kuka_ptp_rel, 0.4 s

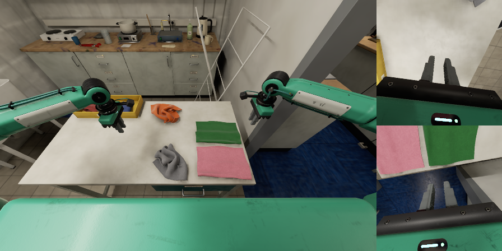R joints 84 61 -88 112 -95 87 -40, 535 -319 1045, 1 -1 -100, 100 0 1, 20. L joints 79 65 -83 119 84 -89 -36, 490 315 1043, 0 0 -100, -100 0 0, 20. Torso joints 735. Base. Head 0 52. Camera 131 0 1519, 62 0 -79, 0 -100 0

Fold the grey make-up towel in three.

L: PTP_REL {A1 -1.29, A2 -1.15, A3 -0.32, A4 2.33, A5 -1.36, A6 0.54, A7 8.78}
L: GRIP(30.0)
